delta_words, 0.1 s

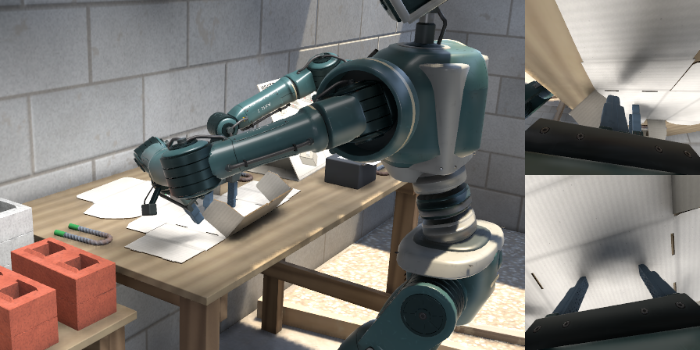R -82 603 1634, -1 100 0, 53 0 85, 90. L -125 562 1455, 40 80 44, -69 -5 72, 0. Base. Camera 1398, 1 30 95, 100 -4 0

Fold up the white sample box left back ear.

R down 13 tipaway 0 open 1 L left 20 down 1 near 4 tipnear 1 cw 9 tipleft 4 B500500500
